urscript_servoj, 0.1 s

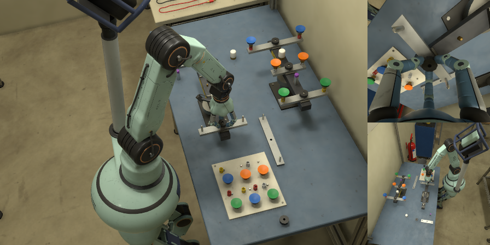R joints -25 12 133 -6 29 6, 302 147 121, 0 0 -100, 92 40 0, 25, tips 0 -19 146, 19 11 146, -18 11 146. Torso joints 287. Base. Camera 23 -990 1597, 7 62 -78, 97 -23 -9
servoj([-0.4336, 0.2109, 2.3135, -0.1010, 0.5051, 0.1077])
rq_move(209)
set_thumb([0.000, -0.019, 0.146])
set_index([0.019, 0.011, 0.146])
set_middle([-0.018, 0.011, 0.146])
set_torso([0.287])
set_base([0.000, 0.000, 0.0000])

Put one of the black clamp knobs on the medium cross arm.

servoj([-0.4338, 0.2155, 2.3150, -0.1039, 0.4982, 0.5731])
rq_move(236)
set_thumb([0.000, 0.000, 0.137])
set_index([-0.009, 0.000, 0.130])
set_middle([0.008, -0.003, 0.130])
set_base([0.000, 0.000, -0.0001])
